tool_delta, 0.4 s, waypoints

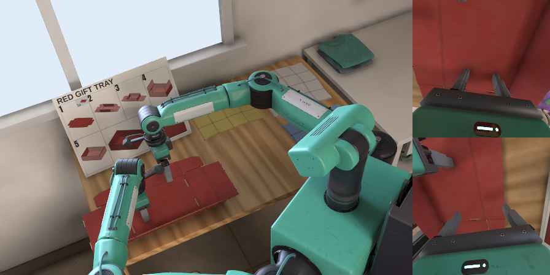R -258 1219 1026, 6 99 -14, -39 15 91, 100. L -327 1265 892, 0 100 0, 40 0 -92, 55. Base. Camera 2040, -7 72 69, 100 9 0

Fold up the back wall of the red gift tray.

R501511505504500500500 L500500515500500499499 B500500500
